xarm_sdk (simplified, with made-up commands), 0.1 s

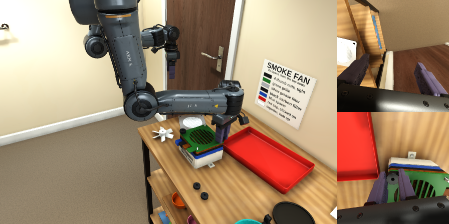R 382 -156 907, 0 0 -100, -82 -57 0, 25. L 240 314 991, 0 0 -100, 0 100 0, 94. Base. Camera 89 -836 1482, 10 84 -54, 99 -12 0
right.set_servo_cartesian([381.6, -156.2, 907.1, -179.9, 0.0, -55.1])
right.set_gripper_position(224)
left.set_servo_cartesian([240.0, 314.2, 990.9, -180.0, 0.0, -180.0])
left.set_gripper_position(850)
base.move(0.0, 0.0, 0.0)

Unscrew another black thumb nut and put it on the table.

right.set_servo_cartesian([382.2, -155.3, 907.0, -179.9, 0.0, -26.7])
right.set_gripper_position(0)
left.set_servo_cartesian([240.0, 314.4, 991.0, -180.0, 0.0, -180.0])
base.move(0.0, 0.1, 0.0)
